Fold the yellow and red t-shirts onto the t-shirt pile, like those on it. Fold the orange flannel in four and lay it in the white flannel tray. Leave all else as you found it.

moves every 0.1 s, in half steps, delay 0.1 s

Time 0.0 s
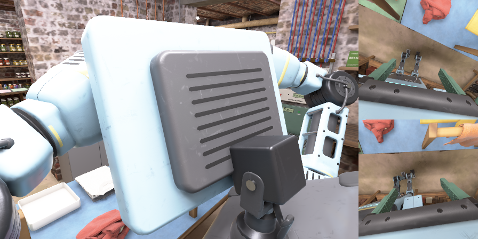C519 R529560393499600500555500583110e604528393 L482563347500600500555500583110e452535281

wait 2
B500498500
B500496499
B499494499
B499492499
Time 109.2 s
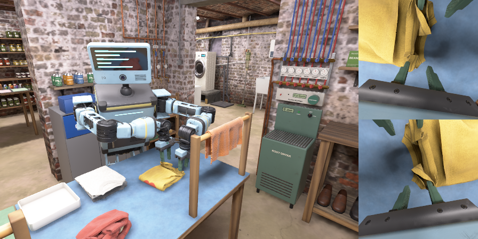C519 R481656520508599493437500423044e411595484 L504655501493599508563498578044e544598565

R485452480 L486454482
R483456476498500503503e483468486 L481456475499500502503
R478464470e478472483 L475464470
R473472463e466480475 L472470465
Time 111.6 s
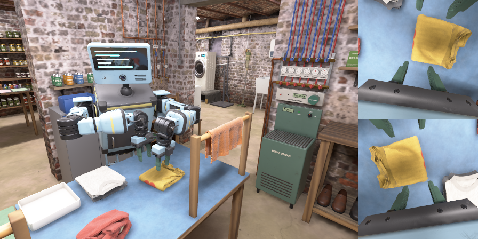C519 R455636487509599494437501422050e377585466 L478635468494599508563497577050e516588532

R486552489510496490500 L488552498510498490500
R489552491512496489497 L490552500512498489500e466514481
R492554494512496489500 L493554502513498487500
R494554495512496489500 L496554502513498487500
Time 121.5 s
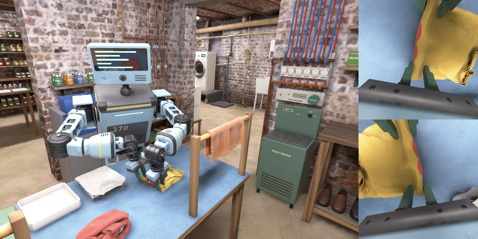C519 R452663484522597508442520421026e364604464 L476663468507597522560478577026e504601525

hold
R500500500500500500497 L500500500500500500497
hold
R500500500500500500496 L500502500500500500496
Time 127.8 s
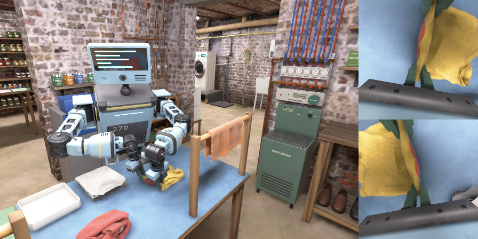C519 R452663484522597508442520421010e364604464 L475662468507597522560478577013e504600525

R503454502499500504500 L503456502499498504506
R503442505499502504497 L505444504498498506500
R505434504499502504500 L505436504496498505500
R503436505498500506500 L503434505496498505500
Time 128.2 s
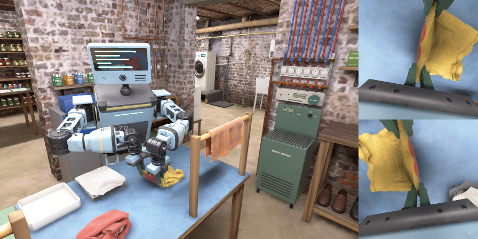C519 R452652485519598507441518422008e367597463 L476651468503598520560482578011e509594527

R505438507496500505500 L503436505495500506500e523464513
R507436508495500503500e519454502 L506436505495500506500
R507436508493500505500e522452505 L508436506495500503500
R507438508493500505500e521456506 L507436508495500503500
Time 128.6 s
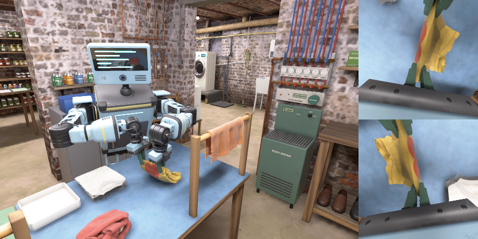C519 R453639486517599505440514421008e370590464 L477639470499599517560487579011e512589529

R505438507495500503500 L505436507495500503500
R506438505495500503500 L506438505496500505500
R506438502493498505500 L505438504496498505500
R503438500495496506500 L505436504493496505500
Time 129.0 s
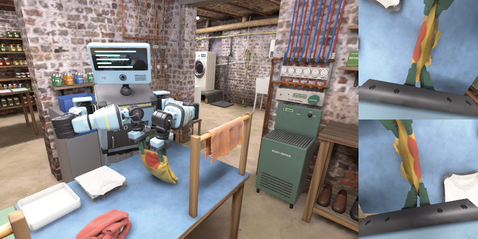C519 R455623488513599500440508421008e375579466 L479623471496599512560492580011e516581532

R501436496496492505500 L506434502495492503500e507462511
R502436491496486502500e508480503 L508436499496486502500e498448512
R500438487497484500500e503464510 L507436498498484503500e495448509
R499440482498484503500 L508438496498484503500
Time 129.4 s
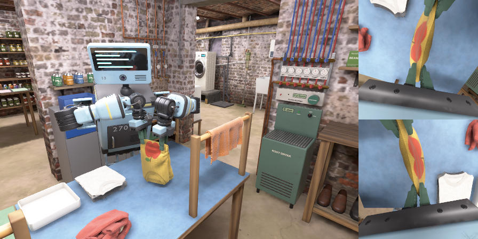C519 R455611487511599497445504417008e377574467 L480610472494599509555496583011e516573534

R500442474496482502500 L511444496496482502500
R500452472496480502500 L512452494496480502500
R499470469496478502500 L512468492497476500500
R499486469499476502500 L507486491500476500506
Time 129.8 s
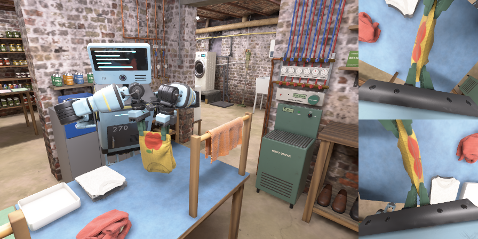C519 R455597481510599496459501409008e378566469 L482597470490599504541500591011e515566536

R499494466500474500500 L507496488500476500500
R500496464500474500500 L507496488500474500500
R500498462500476500500e492490501 L506498489500474500500
R500498462500476500500e492480504 L506498489500476500500
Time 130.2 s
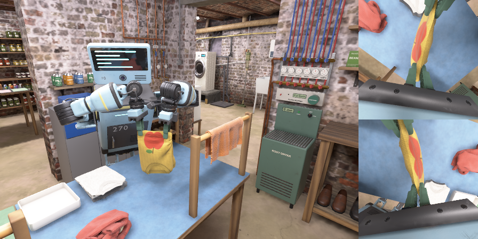C519 R455596473510599498478501403008e377567469 L484595468490599503522500597011e514565535

R501498463500476500500e496492502 L507498488500476500500
R503500461500476500500e503504500 L507500488500474500500
R505500461500474500500 L504500488500474500500
R507500462500474500500 L506500487500476500500
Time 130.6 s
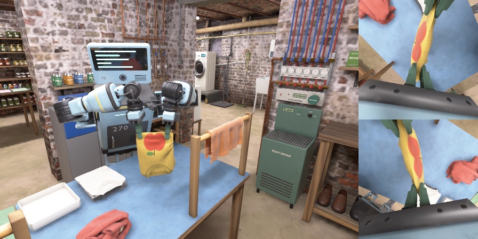C519 R455596466510599500494501400008e377566469 L485595466489599501506500600011e513565535

R507500462498476499500 L506500487498476499500
R507500462498476499500 L506500487498476499500
R508500461496476499500 L506500487496476499500
R509500459493476499500 L504500485493476499500e502492501
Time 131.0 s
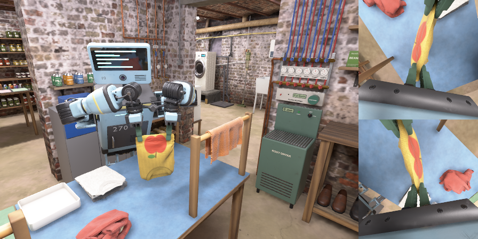C519 R457596457511599502513500401008e380567470 L486595463490599498487500599011e512565534

R508500461491476498500 L502500484491478498500e502488507
R508498461488478496500 L502498484490478497500e503494502
R509498459488478496500 L502498481490478497500e502498501
R509500459490478497500 L502498481490478497500
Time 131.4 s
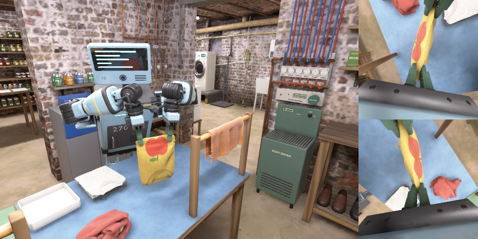C519 R459596447513599496532492406008e383567471 L487595459493599489468508594011e513563535

R508502468491482498500 L501502486492482497500
R505500478492488497500 L500500490494488498500
R503498490496494499500 L499498494496494499500
hold
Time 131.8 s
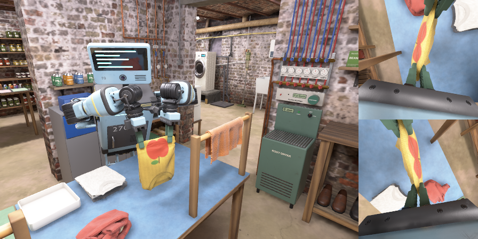C519 R460596441515599493542487410008e384567471 L487595456496599484458513590010e512563535

hold
hold
hold
hold
